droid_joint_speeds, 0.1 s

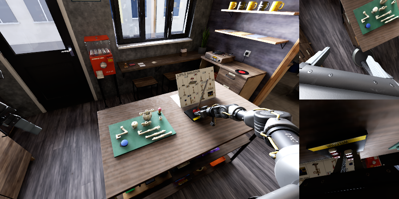R joints 59 52 -92 47 -13 14 -98, 677 -568 49, 69 15 -71, -21 98 1, 22. L joints 144 49 -122 126 -68 24 136, 457 298 442, 23 -13 -96, -50 -86 0, 110. Torso joints 865. Base. Camera 133 -23 732, 75 -20 -63, -26 -97 0

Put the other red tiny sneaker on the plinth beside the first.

[-0.02, -0.04, 0.00, -0.06, 0.01, 0.02, 0.00, 1.00, -0.01, 0.00, 0.00, -0.01, 0.00, 0.00, -0.01, 0.00, 0.000, 0.000, 0.000, 0.00]
